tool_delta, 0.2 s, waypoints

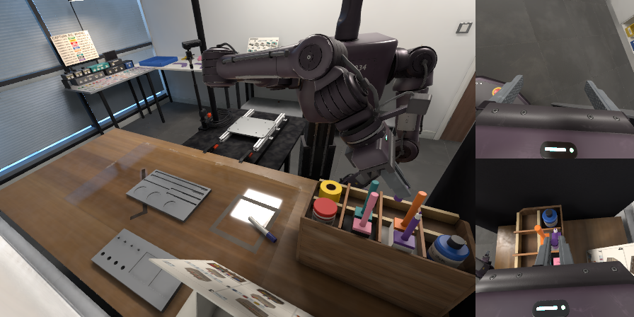R 276 315 292, 56 77 -32, -49 0 -87, 13. L 622 962 833, 68 72 14, 54 -36 -77, 110. Base. Camera 1576, -6 60 80, 100 10 0

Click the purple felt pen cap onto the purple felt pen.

R504500504500500500487 L500500500 B500500500
